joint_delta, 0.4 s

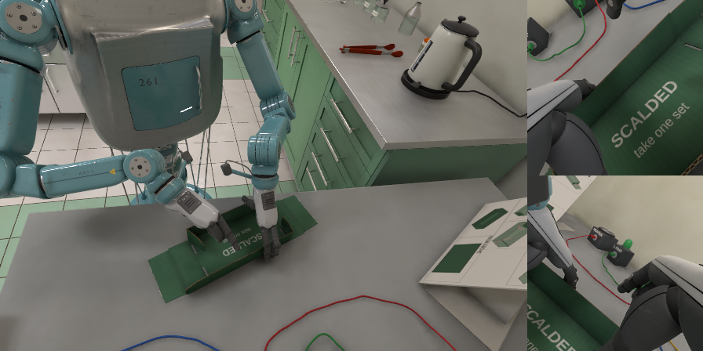R joints 46 33 -61 114 9 -58 65, 523 -45 91, 29 31 -91, 91 20 36, 71, tips 16 -12 123, 15 104 124, 6 44 74. L joints 44 15 -46 95 22 -85 40, 516 65 23, -17 -5 -99, -98 15 16, 96, tips 15 37 106, 21 -130 107, 4 -130 109. Torso joints 307. Base. Camera 824 -227 695, -50 46 -74, 55 82 14

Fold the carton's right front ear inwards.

R508500499498518496493501t500500500i500501500m500500500 L494503498500493513500500t498497503i500501500m500500500 B500500500
